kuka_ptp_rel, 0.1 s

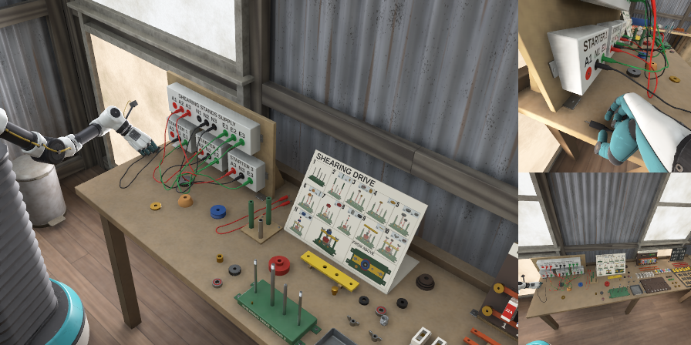R joints 33 8 53 -39 -76 126, 569 -443 10, 44 -19 -88, -39 -92 0, 10, tips 17 29 106, 17 65 108, 6 43 74, -10 40 66, -21 39 60. Torso joints 397. Base. Camera -1045 -1499 1271, 76 28 -59, 34 -94 0

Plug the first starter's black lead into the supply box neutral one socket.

PTP_REL {A1 0.52, A2 0.00, A3 -1.81, A4 -0.29, A5 1.04, A6 0.81}
GRIP(9.8)
